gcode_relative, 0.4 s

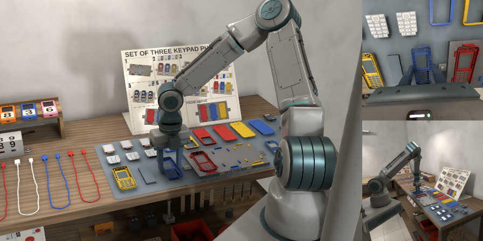R 490 -41 22, 1 -1 -100, -46 -89 0, 47. Base. Camera -242 778 716, 58 -68 -44, -76 -65 2

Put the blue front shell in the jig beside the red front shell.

G91 G1 X-0.5 Y-2.2 Z16.1 A0.0 B0.0 C0.0 S45.3
